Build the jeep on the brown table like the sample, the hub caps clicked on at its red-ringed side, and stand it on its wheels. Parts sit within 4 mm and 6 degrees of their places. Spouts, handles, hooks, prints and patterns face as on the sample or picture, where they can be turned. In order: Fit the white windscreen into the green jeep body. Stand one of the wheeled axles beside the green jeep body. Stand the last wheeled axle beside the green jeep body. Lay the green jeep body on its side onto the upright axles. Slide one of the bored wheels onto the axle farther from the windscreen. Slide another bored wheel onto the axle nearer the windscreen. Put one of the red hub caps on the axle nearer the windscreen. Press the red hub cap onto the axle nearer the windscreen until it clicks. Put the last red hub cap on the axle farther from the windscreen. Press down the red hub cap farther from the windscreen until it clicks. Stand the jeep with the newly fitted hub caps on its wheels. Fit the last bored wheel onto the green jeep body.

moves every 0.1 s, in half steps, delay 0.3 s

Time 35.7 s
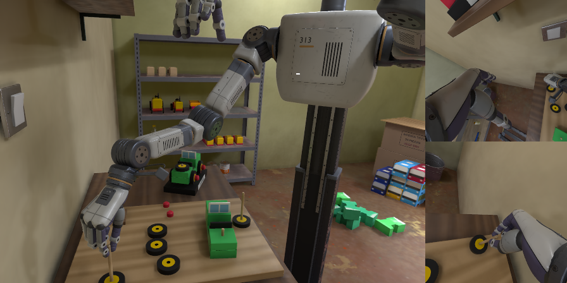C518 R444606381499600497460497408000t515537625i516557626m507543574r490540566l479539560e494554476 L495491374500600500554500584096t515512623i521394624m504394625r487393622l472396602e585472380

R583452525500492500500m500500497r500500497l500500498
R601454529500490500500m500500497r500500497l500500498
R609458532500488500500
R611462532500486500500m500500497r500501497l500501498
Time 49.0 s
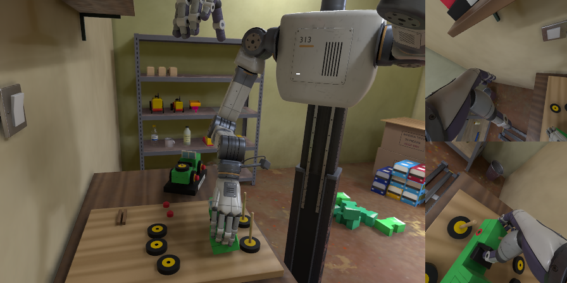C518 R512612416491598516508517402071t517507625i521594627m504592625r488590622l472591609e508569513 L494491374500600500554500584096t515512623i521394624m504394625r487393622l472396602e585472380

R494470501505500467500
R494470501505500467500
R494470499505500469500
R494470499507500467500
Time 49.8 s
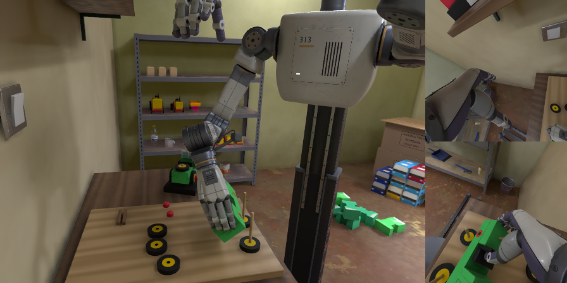C518 R512600416534592521516516403071t513506625i521593627m504592625r487591621l472591609e502566508 L494491374500600500554500584096t515512623i521394624m504394625r487393622l472396602e585472380

R496472500505498467500t503535496i500484501
R496472498505500469500
R496472498507500467500
R498474498507500467500
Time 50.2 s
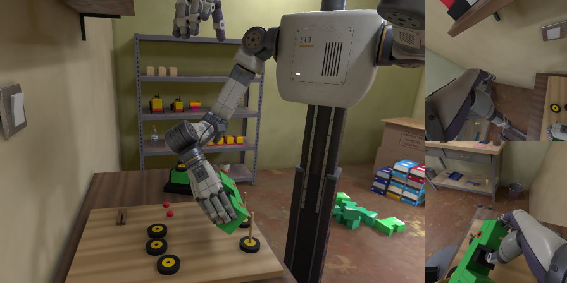C518 R512594416554581523520514403071t511506625i521592627m504592625r487591621l472591609e500565505 L494491374500600500554500584096t515512623i521394624m504394625r487393622l472396602e585472380

R500476500507500467500t505535496i499485501
R504480502507500469500
R512486503507500467500
R522492502505500467500
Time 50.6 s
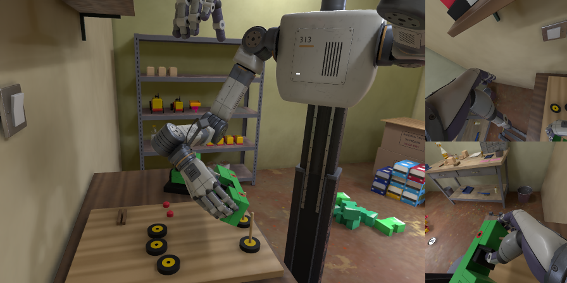C518 R512589416570567525523511403071t511506625i521592627m504592625r488591621l472591609e500565501 L494491374500600500554500584096t515512623i521394624m504394625r487393622l472396602e585472380

R530498503505500467500t506535496
R534502503505500469500
R532502503506500475500
R528502503504500482500t507535496
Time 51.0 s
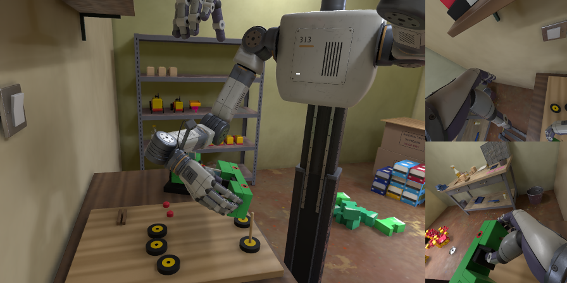C518 R515586416583549527526508404071t511506625i521592627m504592625r487591621l472591609e503566499 L494491374500600500554500584096t515512623i521394624m504394625r487393622l472396602e585472380

R520500502503500490500
R514500503
hold
Rt508535496r500492501
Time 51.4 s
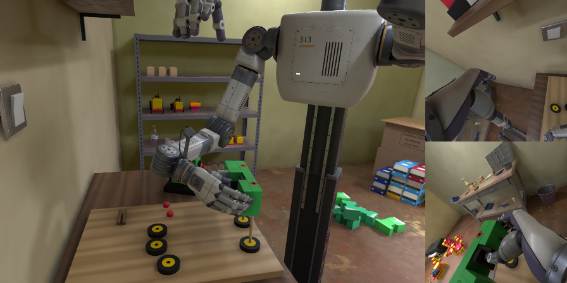C518 R521586417589535527527506404071t512506625i521592627m504592625r487591621l472591609e507568499 L495491374500600500554500584096t515512623i521394624m504394625r487393622l472396602e585472380

R500498500
hold
hold
R500500500
